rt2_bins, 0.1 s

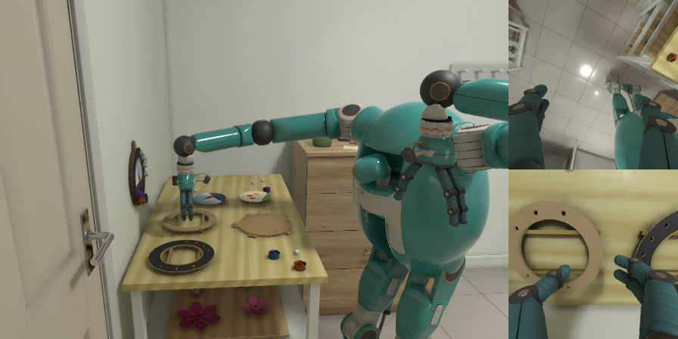R 589 -419 79, 0 0 -100, 33 95 0, 63, tips 0 -42 145, 12 38 147, -12 38 147. L 307 321 314, -1 0 -100, 0 -100 0, 126, tips 0 75 145, 12 -74 147, -12 -74 147. Base. Camera 975 855 619, -43 -86 -28, -89 45 0

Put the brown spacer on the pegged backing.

0 128 128 128 128 128 128 153 128 132 128 128 131 128 128 131 128 128 128 128 128 128 128 0 128 128 128 128 128 128 128 128 128 128 128 128
